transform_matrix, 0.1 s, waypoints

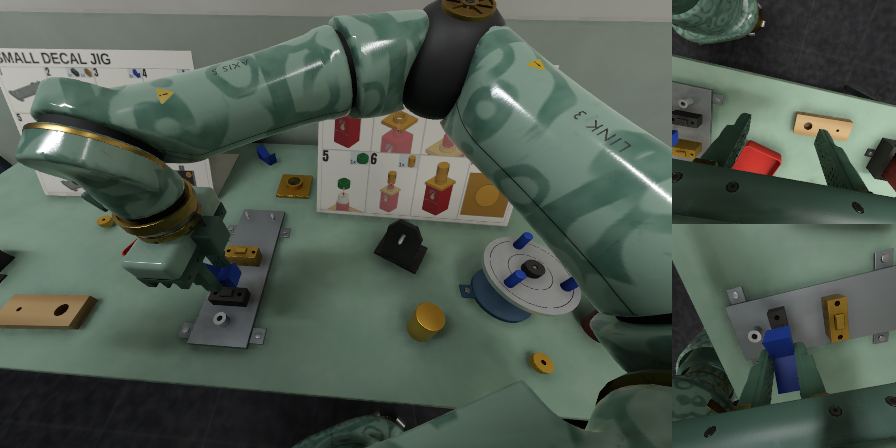R 421 91 897, 0 -1 -100, 93 -37 0, 23. L 397 318 986, 0 1 -100, 38 93 0, 70. Base. Camera 213 -23 1208, 61 -19 -77, -31 -95 0
right matrix: 0.371 0.928 -0.003 0.421 0.928 -0.371 -0.014 0.091 -0.014 0.002 -1.000 0.897; gripper: 0.023
left matrix: -0.926 0.377 -0.003 0.397 0.377 0.926 0.005 0.318 0.005 0.003 -1.000 0.986; gripper: 0.070
base: 0.000 0.000 0.000

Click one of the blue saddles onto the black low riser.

right matrix: 0.372 0.928 0.000 0.421 0.928 -0.372 -0.006 0.097 -0.006 0.003 -1.000 0.870; gripper: 0.000
left matrix: -0.926 0.376 0.003 0.397 0.376 0.926 -0.003 0.318 -0.004 -0.002 -1.000 0.986
base: 0.000 -0.001 0.001
